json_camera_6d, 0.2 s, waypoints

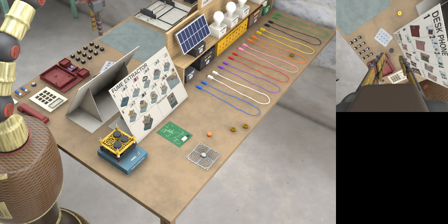R -352 -420 2137, 1 71 70, 44 63 -64, 45. Base. Camera 2323, 0 -71 -70
{"arm": {"position": [-0.352, -0.420, 2.137], "rotation": [0.900, -0.311, 0.306, 0.436, 0.630, -0.643], "gripper": 0.045}, "base": [0.000, 0.000, 0.000]}

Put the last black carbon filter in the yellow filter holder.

{"arm": {"position": [-0.354, -0.415, 2.142], "rotation": [0.880, -0.337, 0.334, 0.475, 0.615, -0.630], "gripper": 0.052}, "base": [0.000, 0.000, 0.000]}
